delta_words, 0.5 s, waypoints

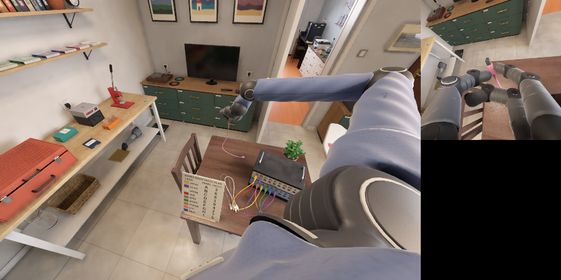R 116 554 801, -7 68 72, 91 34 -22, 0, tips 0 -10 167, 15 13 177, -15 -25 119. Base. Camera 1738, 0 69 72, 100 0 0

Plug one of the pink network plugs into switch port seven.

R left 33 up 111 near 5 tipaway 13 ccw 22 tipleft 7t500510494i500484493m500500500 B500500500
